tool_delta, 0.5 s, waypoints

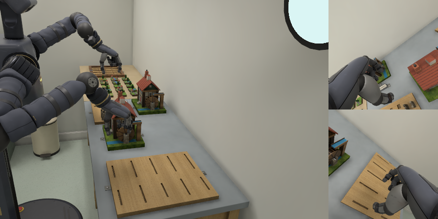R -138 465 873, 0 100 0, 95 0 32, 39, tips 15 9 124, 15 84 126, 6 44 74, -10 40 66, -21 39 59. L -242 353 1296, 5 100 2, -95 5 -31, 40, tips 15 -9 124, 16 -84 125, 6 -44 74, -10 -41 65, -21 -40 59. Base. Camera 1499, 2 39 92, 100 -6 0

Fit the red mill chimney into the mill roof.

R499500500t500499500i500500500m500500500r500500500l501500500 L492503519500500500501t500501500i500500500m500500499r500501501l500501501 B500500500
